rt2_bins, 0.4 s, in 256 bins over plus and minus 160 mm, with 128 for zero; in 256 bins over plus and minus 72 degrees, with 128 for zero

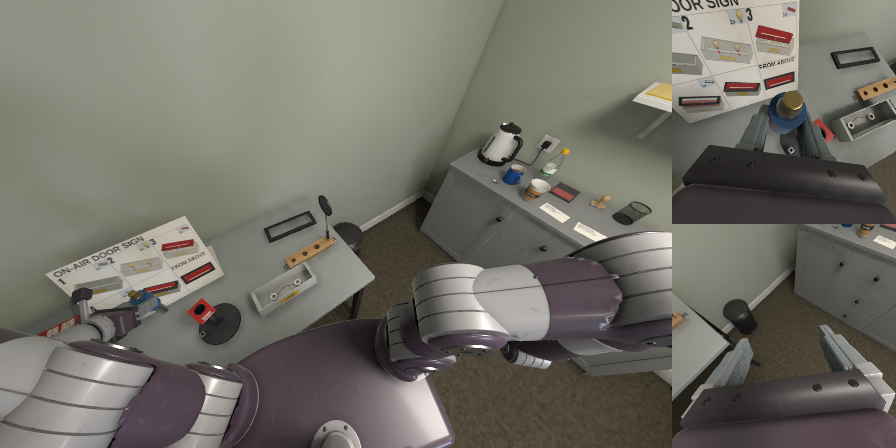R 143 -460 313, 67 -38 -64, -41 -90 10, 94. L 363 449 289, 70 -12 -71, -17 -99 0, 41. Base. Camera 13 -18 926, 59 -16 -79, -27 -96 0

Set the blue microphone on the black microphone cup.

0 128 127 128 128 128 128 0 118 68 126 128 128 128 170 128 128 128
